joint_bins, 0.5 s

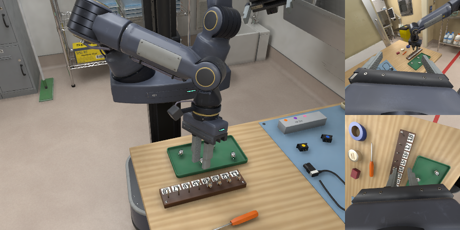R joints -3 63 41 73 108 -73 123, 588 -17 80, 24 -12 -96, -88 -45 -16, 27. L joints 22 -40 -21 141 60 57 49, 300 249 332, 85 -48 -20, -52 -78 -34, 110. Torso joints 529. Camera 1107 -177 625, -79 14 -60, 19 98 -2

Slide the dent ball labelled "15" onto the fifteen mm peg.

108 108 106 197 83 129 164 63 128 128 128 128 128 128 128 255 128
